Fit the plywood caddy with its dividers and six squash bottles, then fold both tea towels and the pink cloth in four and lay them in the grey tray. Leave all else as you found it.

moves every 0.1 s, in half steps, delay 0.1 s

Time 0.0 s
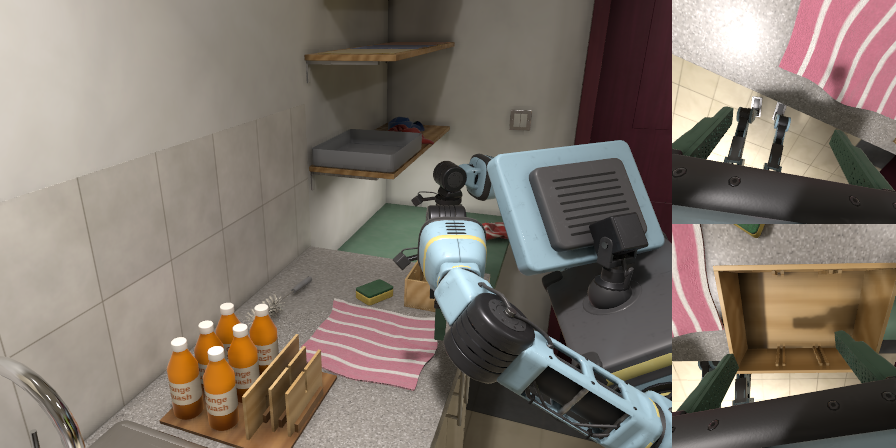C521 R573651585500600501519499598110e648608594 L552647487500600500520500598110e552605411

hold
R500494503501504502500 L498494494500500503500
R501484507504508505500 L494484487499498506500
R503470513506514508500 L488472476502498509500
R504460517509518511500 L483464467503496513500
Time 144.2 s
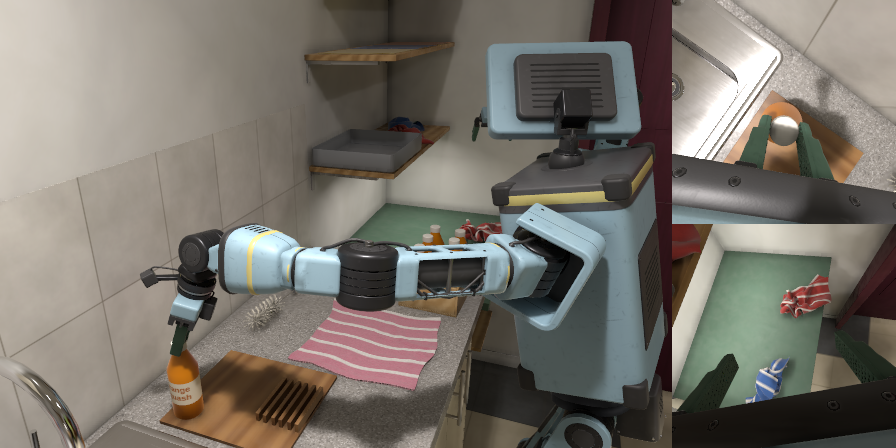C521 R629595690501579562600500498110e700561631 L421647470466594500502500600029e511594439

hold
L503482500
L508464504
L527446514
L552442522
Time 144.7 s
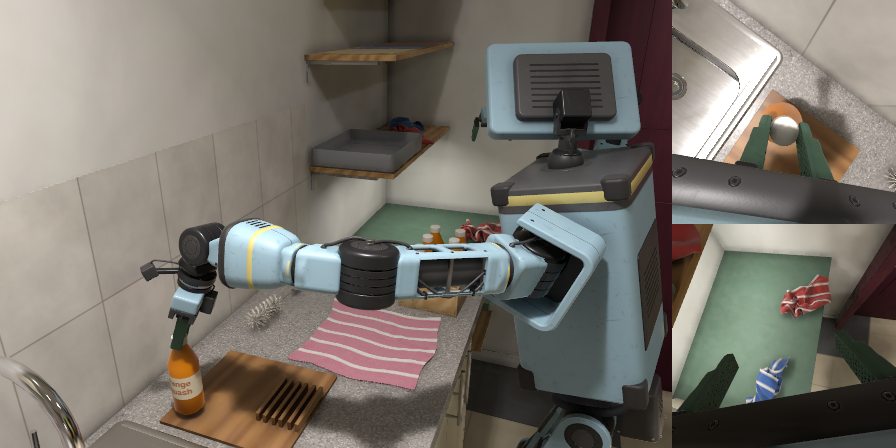C521 R628595690501579562600500498110e701561631 L424641471466594500501501600029e512592437

L570442528
L576448531
L582454534502502499500
L584458537502506499500
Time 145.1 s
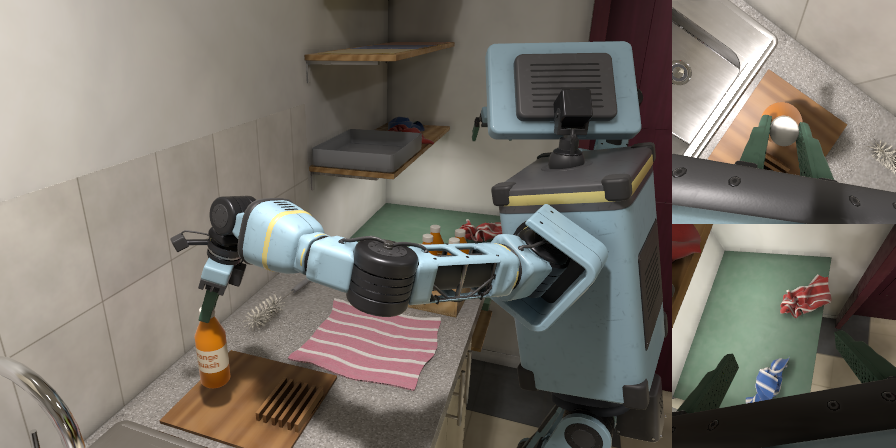C521 R629595690501579562600500498110e701561631 L440630477466594500502501600029e517590428

L587470543502516499500e519496469
L588480547500526500500e518500472
L590488550500532500500e515504475
L590486550502532499500
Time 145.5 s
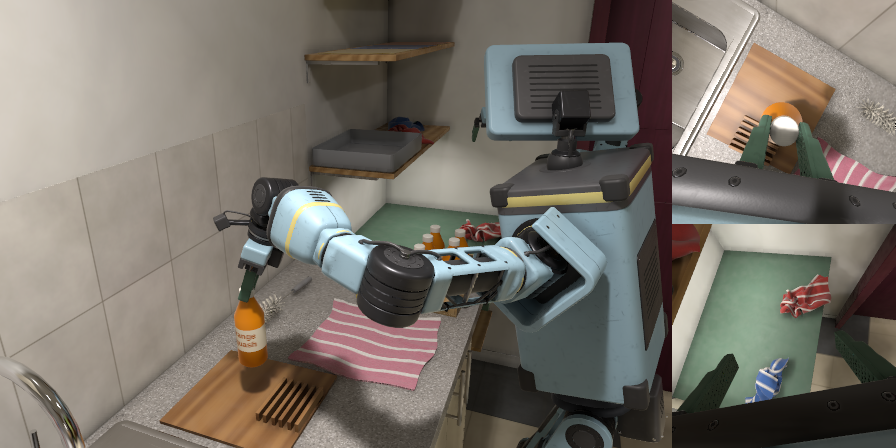C521 R629595690501579562600500498110e700562631 L458625487466594506518501598029e521590422

L592490549500532497500
L590490550500530500500
L590490550500532500500
L590490550500532500500
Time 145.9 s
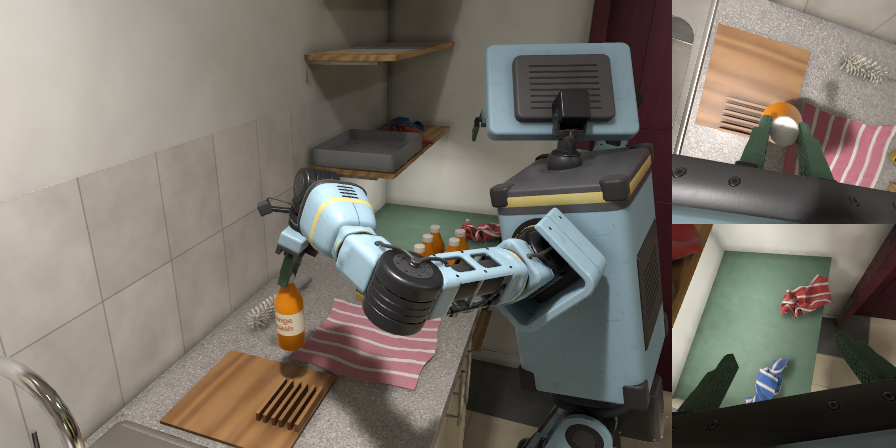C521 R629595690501579562600500498110e700562631 L478623497468594513540501592029e523591419

L592490549502532499500
L592490549502532499500e499486508
L592490549500532500500e499478514
L591488552500530500500e494472515
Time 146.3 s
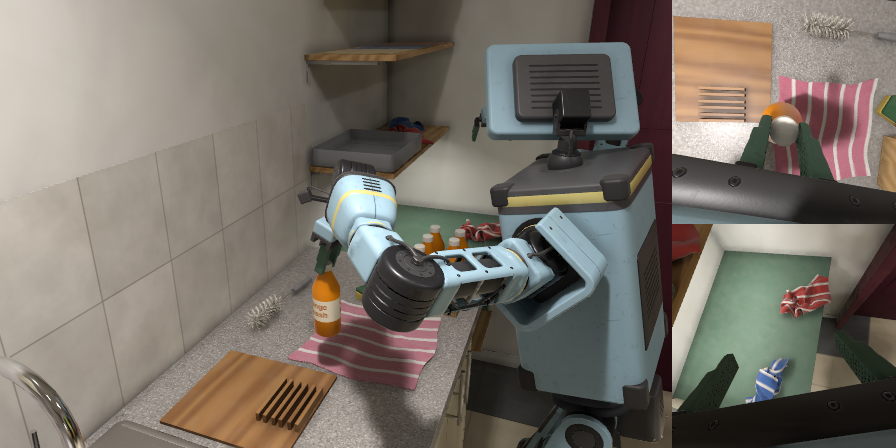C521 R629595690501579562600500498110e701561631 L497621506472594520560501580029e523588421

L593492551500530500500
L593488551500532500500
L592490549500532500500
L592490549500532500500
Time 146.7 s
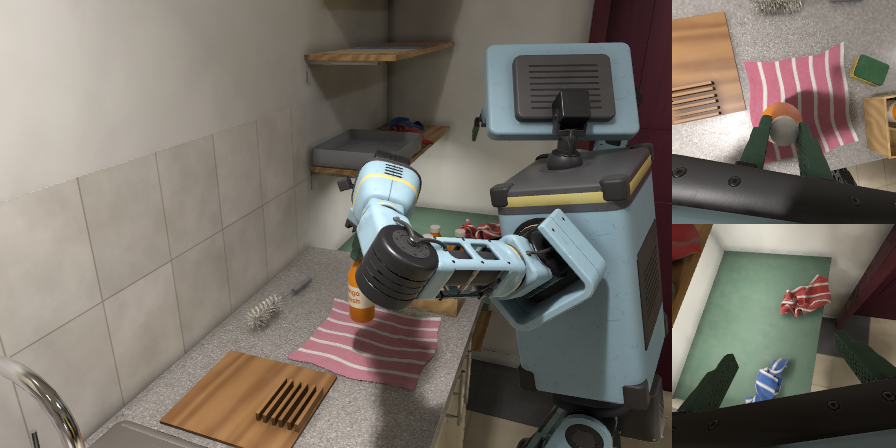C521 R629595690501579562600500498110e700561631 L517620517477594526577501564029e520582427

L592488549502532499500e491456543
L592488549502532499500e493452552
L592490549500530500500e493448558
L592490549500530500500e493450568
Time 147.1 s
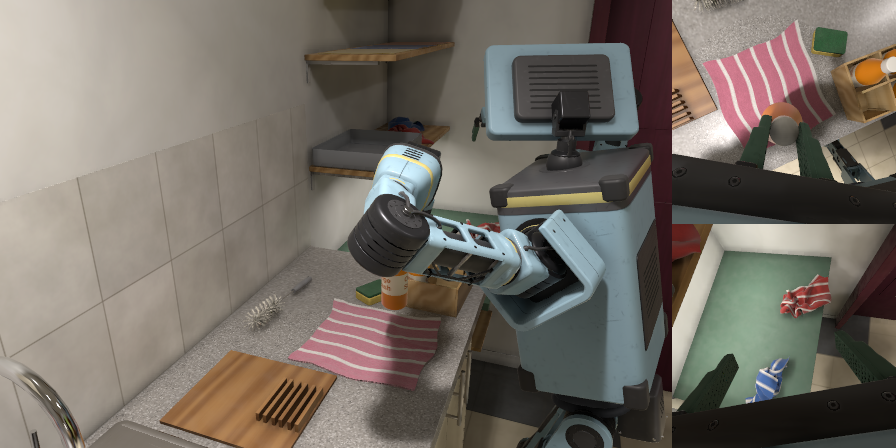C521 R629595690501579562600500498110e700562632 L536618526484594530589501545029e518572437

L590488553500530500500e498446577
L586492559499528498500e497450585
L572494573502518499500e504450600
L558498584e508454607
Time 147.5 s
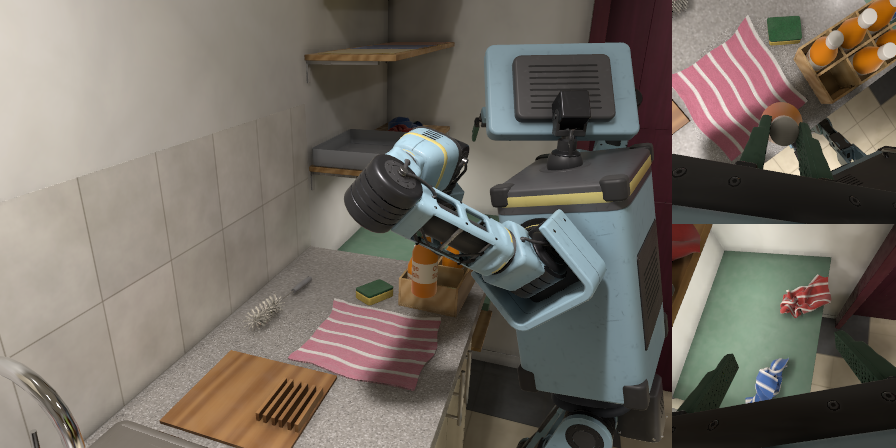C521 R629595690501579562600500498110e700561631 L554617539490594532596501528029e518561455

L549498589e517458613
L546498591500500500500e523464613
L546498591e528472611
L546500591e532478603
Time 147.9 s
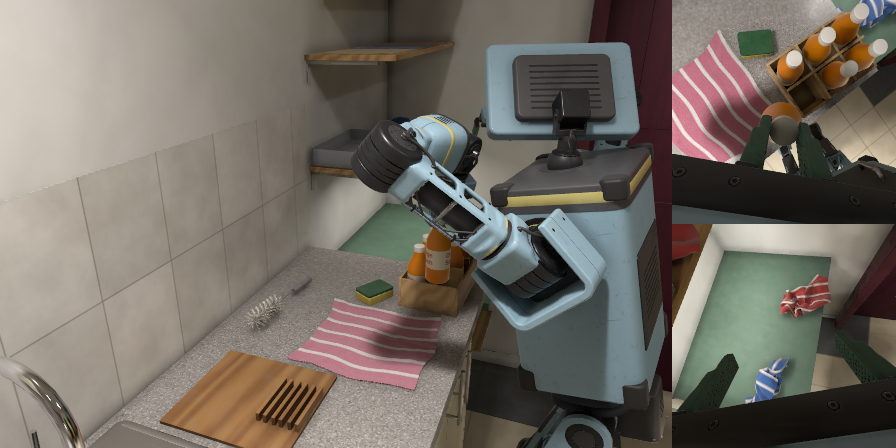C521 R629595690501579562600500498110e700561631 L565617557490594532596501528029e523553479

L540504581e529490590
L533504566e527494571
L521510542e516502549
L511514522e509502526
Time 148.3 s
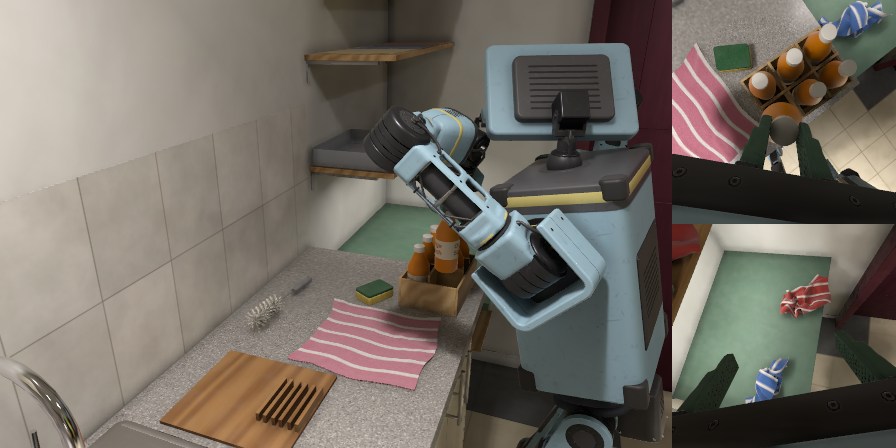C521 R629595690501579562600500498110e700562631 L572619571490594532596501528029e528552495

L504510507
hold
hold
L502502496
L504508492
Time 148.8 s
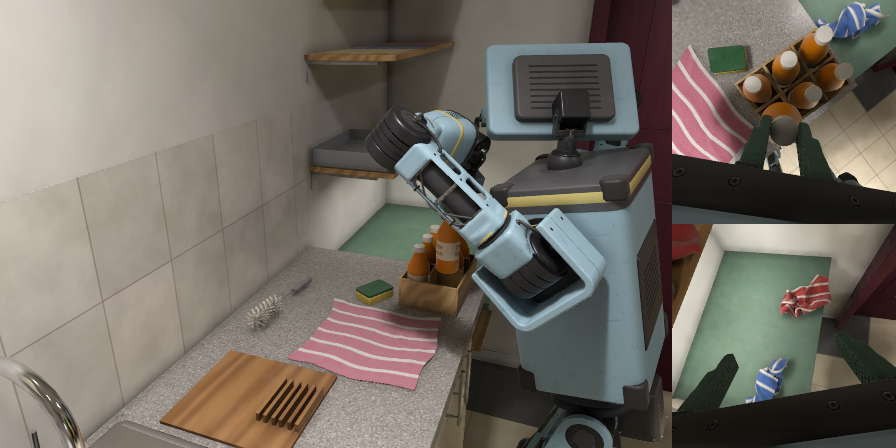C521 R629595690501579562600500498110e700562631 L572621572490594533596500528029e529552496

L502516493
L500522497
L500530500
L501540502
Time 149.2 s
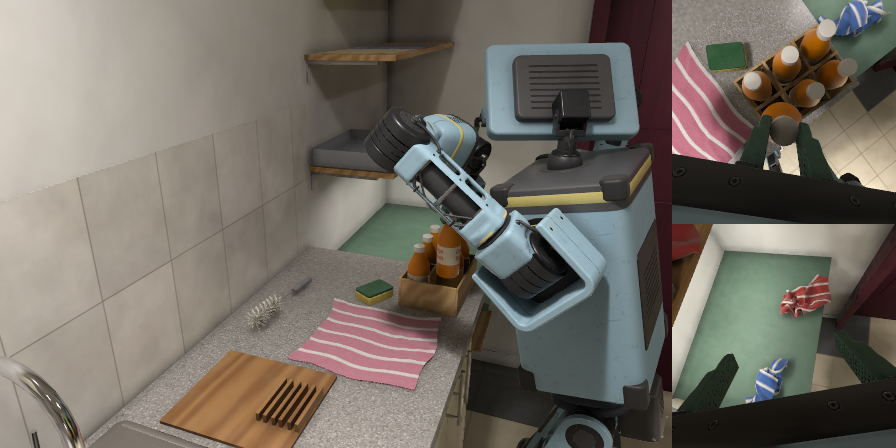C521 R629595690501579562600500498110e700562631 L573625571490594533596500528029e528554498

L500550500e497514518
L500558500e501514523
L500558497
L500554497
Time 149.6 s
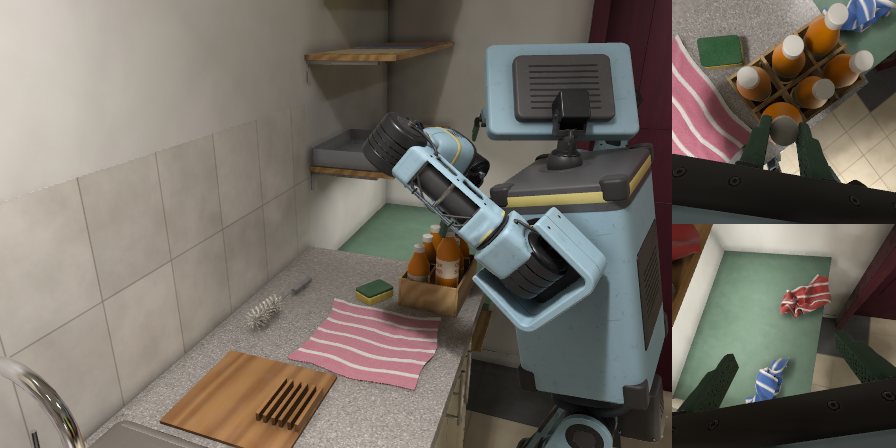C521 R629595690501579562600500498110e700562632 L573637571490594533596500528029e527557502

L500544500
L500538500
L500526500
L500516500
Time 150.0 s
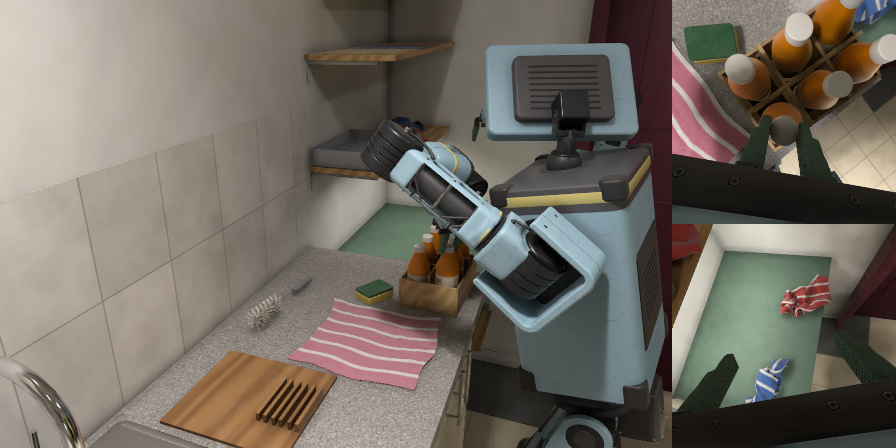C521 R629595690501579562600500498110e700562631 L573646571491594533596500528029e526561506

hold
hold
L500502497500500500517
hold
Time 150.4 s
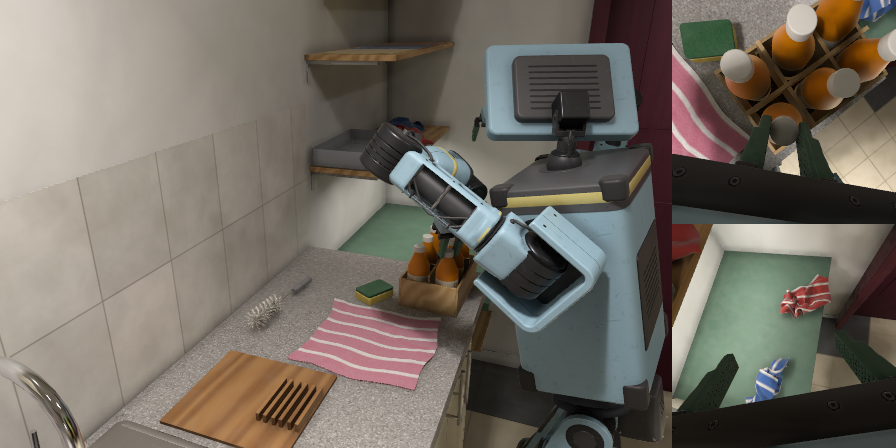C521 R629595690501579562600500498110e700562631 L573648571490594533596500528030e526562507

L500500500
hold
hold
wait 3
L500482500
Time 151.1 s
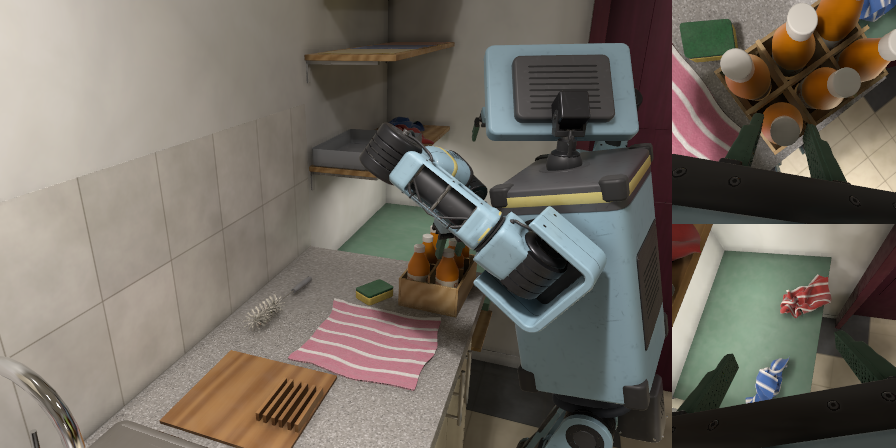C521 R629595690501579562600500498110e700562631 L573648571490594533596500528046e526562507

L499462498e506478482
L496444493500498500500
L492436484499494498500
L481448467495482497500
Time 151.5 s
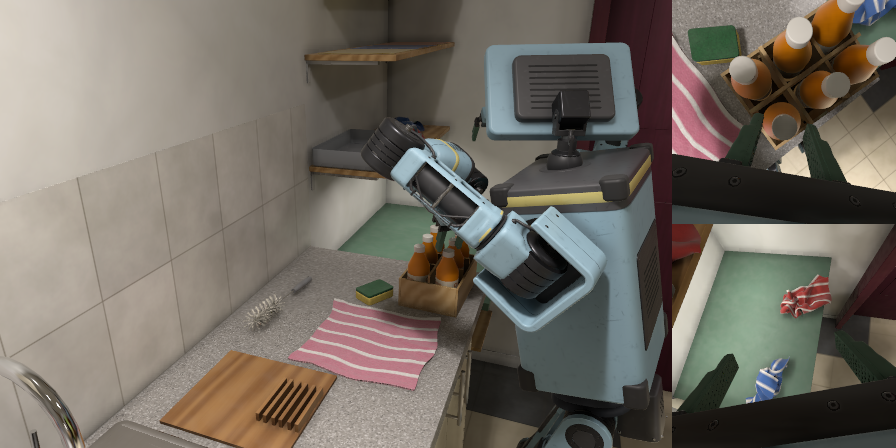C521 R629595690501579562600500498110e700562631 L572639570490594533596500529046e527557500

L472462453491474495503
L470472444489470493500e494482445
L468474441492468494500
L466476440492468494500
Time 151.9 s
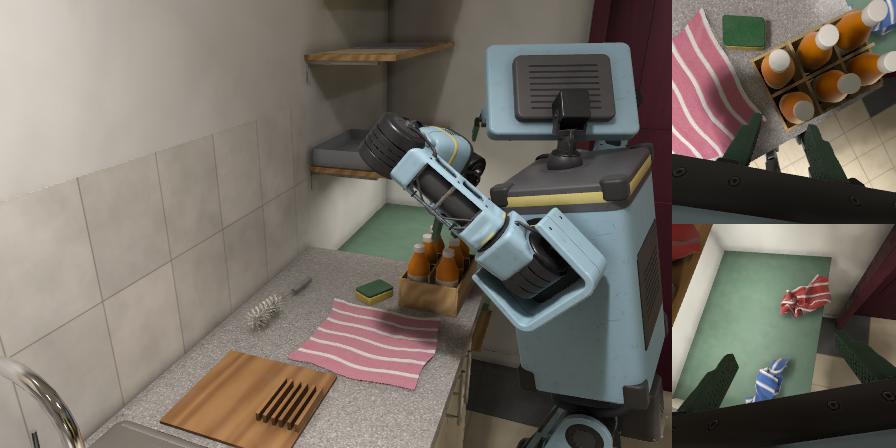C521 R629595690501579562600500498110e700562631 L566631560488596525588499547049e525553488

L468476441489470493500
L468476441489470493500
L469476443491470495500e498494440
L471480449491472495500e503492446
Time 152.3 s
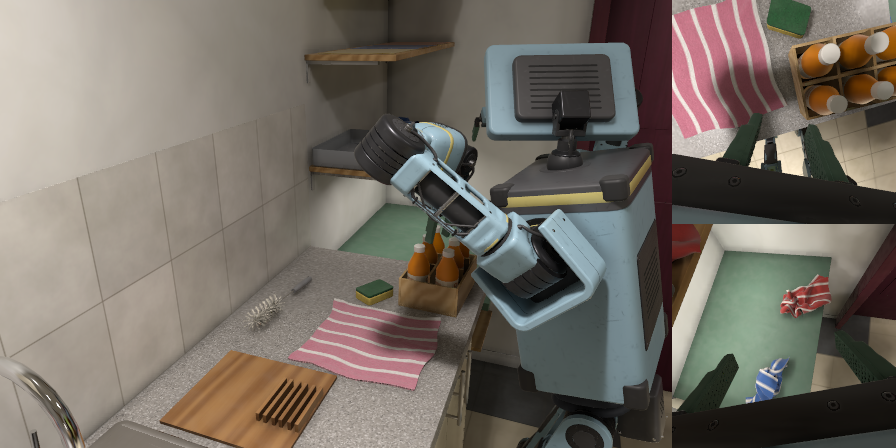C521 R629595690501579562600500498110e700562631 L559625547488598516575499566049e523553475

L477482456492476496500e500498456
L482488468495484497500e499504470
L488490479496490498500
L494496489497494500500
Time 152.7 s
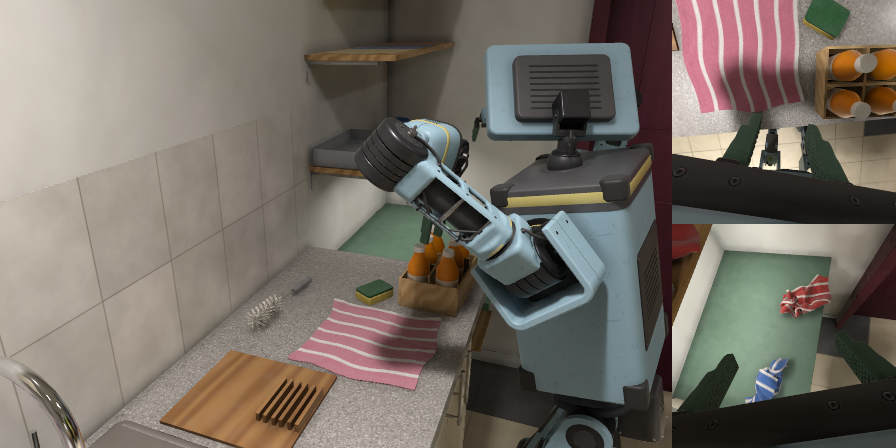C521 R629595690501579562600500498110e701561631 L554622539489599509564500576049e523553467

hold
L500500500500500500500
hold
B500501501
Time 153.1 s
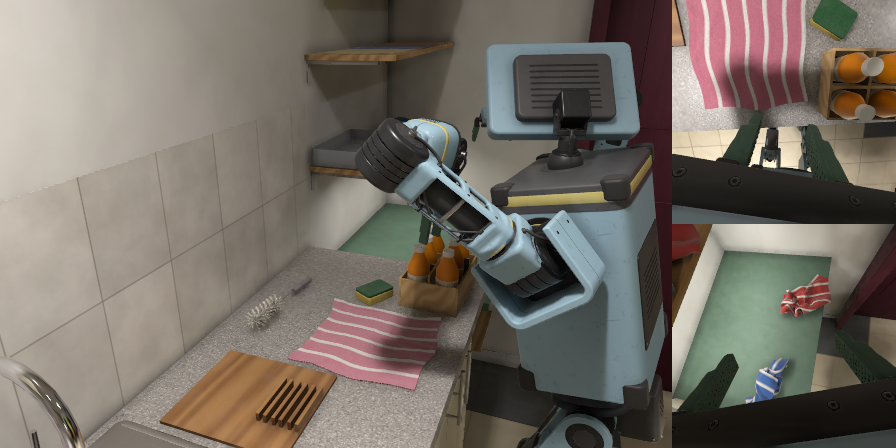C521 R629595690501579562600500498110e700561631 L554622538489599508563500578049e523553467

B499504504
B497510509
B496517516
B495524522
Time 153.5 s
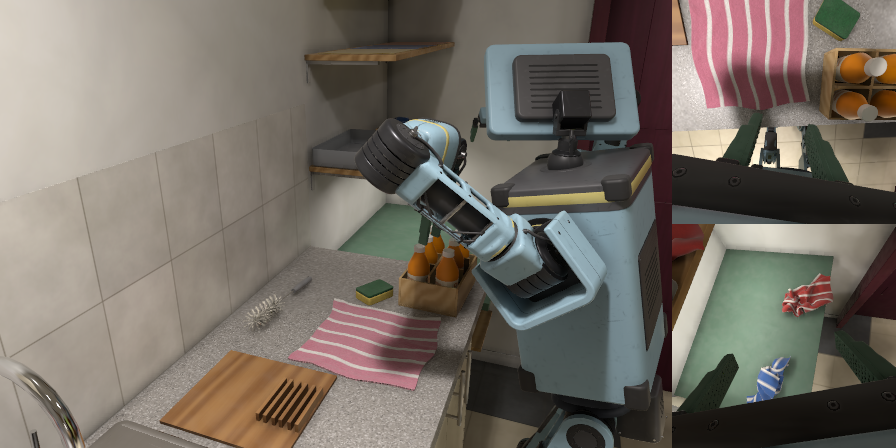C521 R625596688500579561600500500110e696561630 L553622535489599508562501579049e522553460

B494529527
B493532530
B492533532
B492533532
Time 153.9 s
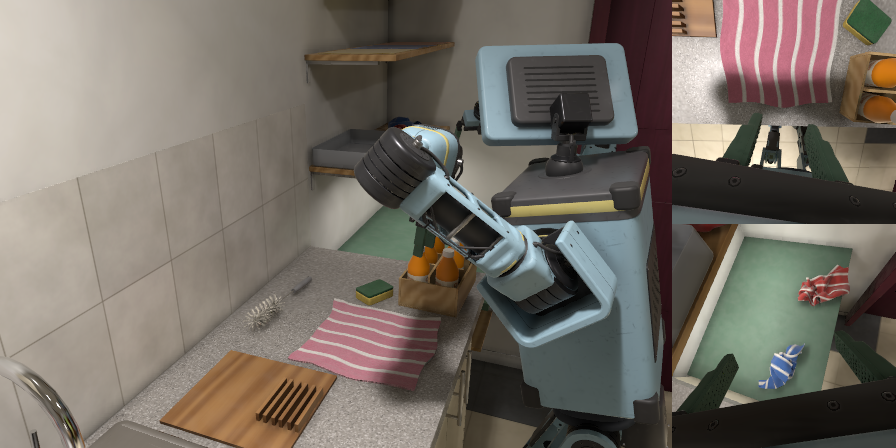C521 R605595674495579561600500508110e681561622 L546622516488599507555500584049e523553438

B493531529
B494527526
B495521521
B496515515
